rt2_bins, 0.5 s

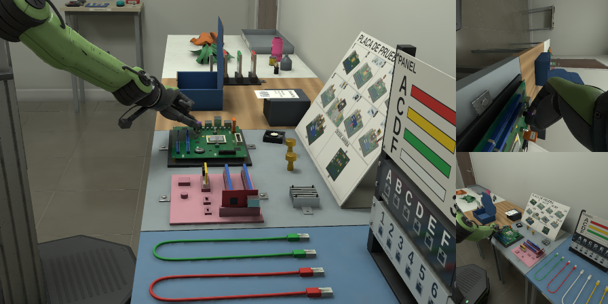R 335 -325 848, 77 -20 -60, 27 96 2, 0, tips 16 35 124, 16 57 125, 6 44 66, -10 42 58. Base. Camera -95 -1434 1273, 39 83 -39, 91 -42 2

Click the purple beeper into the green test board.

0 128 128 125 128 128 128 255 128 130 127 128 125 127 128 129 128 128 128 128 128 128 128
